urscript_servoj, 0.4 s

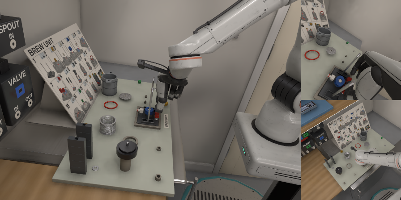R joints -21 10 121 -63 76 111, 521 28 913, 8 0 -100, 8 -100 0, 11, tips 25 43 155, 25 90 157, 9 61 103, -14 58 90, -30 56 83. Torso joints 478. Base. Camera 497 716 1342, 7 -86 -51, -98 -15 12
servoj([-0.3684, 0.1721, 2.1097, -1.0971, 1.3179, 1.9315])
rq_move(234)
set_thumb([0.025, 0.043, 0.155])
set_index([0.025, 0.090, 0.157])
set_middle([0.009, 0.061, 0.103])
set_ring([-0.014, 0.058, 0.090])
set_little([-0.030, 0.056, 0.083])
set_torso([0.478])
set_base([0.000, 0.000, 0.0000])

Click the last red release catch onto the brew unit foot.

servoj([-0.3712, 0.1678, 2.1101, -1.0966, 1.3232, 1.9283])
rq_move(233)
set_thumb([0.024, 0.043, 0.155])
set_index([0.025, 0.091, 0.157])
set_middle([0.009, 0.062, 0.106])
set_ring([-0.014, 0.057, 0.093])
